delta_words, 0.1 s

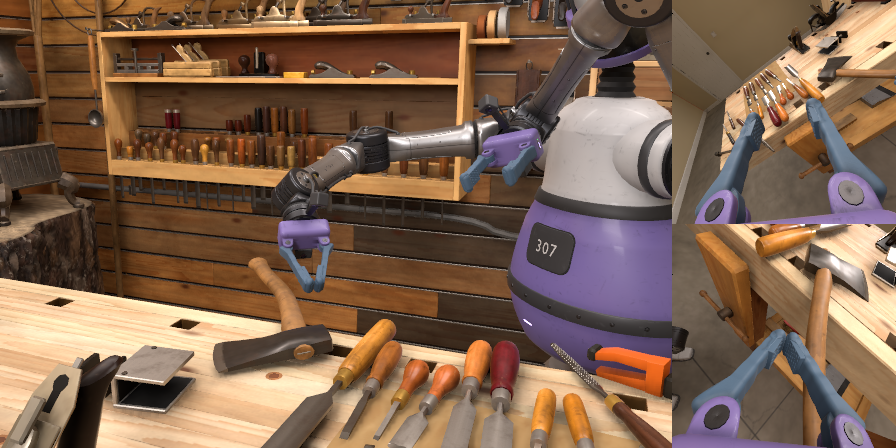R -38 346 997, 18 57 -80, -97 0 -22, 0. L 231 162 952, -53 31 -79, -76 25 61, 54. Camera 373, 0 24 97, 100 0 0

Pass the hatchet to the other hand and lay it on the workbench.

R left 5 down 7 cw 1 open 1 L right 0 open 1
